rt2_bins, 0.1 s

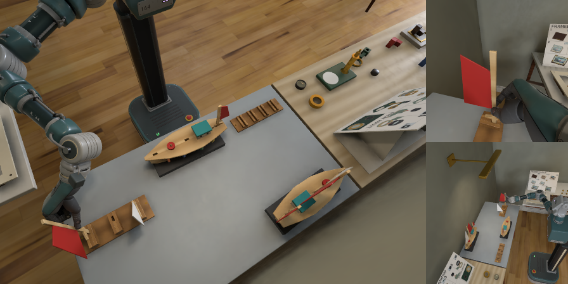R 615 -515 120, 58 -9 -81, -12 -99 3, 0, tips 15 41 125, 16 57 125, 7 44 67, -10 40 59, -21 39 54. Base. Camera 874 -294 825, -34 29 -89, 55 83 6

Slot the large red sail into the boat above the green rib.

0 125 131 131 128 127 134 255 129 127 128 128 128 128 128 128 128 128 128 128 128 129 127 128 128 128
